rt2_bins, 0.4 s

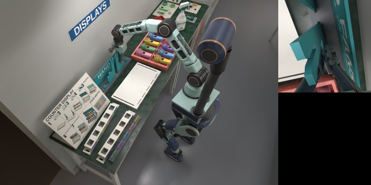R 615 100 109, 0 -1 -100, 98 20 0, 4. Base. Camera -221 887 1266, 37 -45 -81, -77 -64 0

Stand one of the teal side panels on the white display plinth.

0 128 128 140 128 128 128 255 128 128 128
